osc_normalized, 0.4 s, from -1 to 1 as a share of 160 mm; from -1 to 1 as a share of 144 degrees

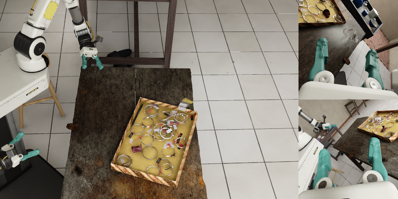R 406 -111 306, -2 100 -7, 95 0 -31, 72. L 210 384 240, 83 -46 -33, -31 -86 41, 72. Camera 1279 -539 1487, -43 54 -72, 75 66 5

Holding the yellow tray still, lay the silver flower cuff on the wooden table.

[0.032, 0.060, 0.014, 0.011, 0.006, 0.000, -1.00, 0.003, -0.002, 0.001, 0.000, 0.000, 0.000, -1.00]
